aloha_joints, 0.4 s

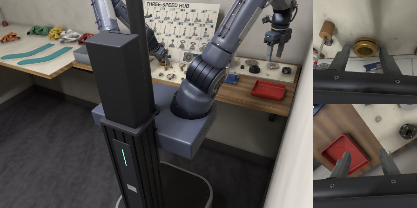R joints 10 25 -7 89 -18 62 -66, 473 -369 978, 0 0 -100, 84 -54 0, 53. L joints 28 33 25 129 -121 21 -93, 448 202 865, 48 -13 -86, 26 97 0, 56. Torso joints 518. Base. Camera -661 -476 1501, 67 46 -58, 51 -86 -9
[0.484, 0.570, 0.434, 2.254, -2.109, 0.368, -1.621, 0.51, 0.176, 0.430, -0.122, 1.555, -0.322, 1.079, -1.145, 0.48, 0.518, 0.000, 0.000, 0.000]

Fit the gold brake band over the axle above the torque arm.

[0.481, 0.568, 0.431, 2.253, -2.103, 0.366, -1.624, 0.14, 0.176, 0.430, -0.122, 1.555, -0.322, 1.079, -1.145, 0.48, 0.518, 0.000, 0.000, 0.000]
